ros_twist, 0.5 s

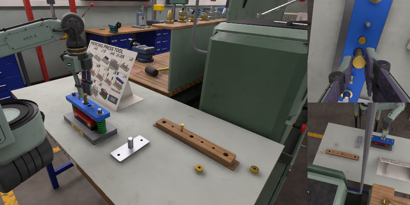R 512 231 165, 1 1 -100, 97 25 1, 18. Base. Camera 198 -429 485, 65 60 -47, 68 -73 2

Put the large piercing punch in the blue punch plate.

twist: {linear: {x: 0.001, y: 0.001, z: -0.063}, angular: {x: 0.00, y: 0.03, z: 0.00}}
gripper: {position: 0.000}
cmd_vel: {linear: {x: 0.000, y: 0.000}, angular: {z: 0.000}}
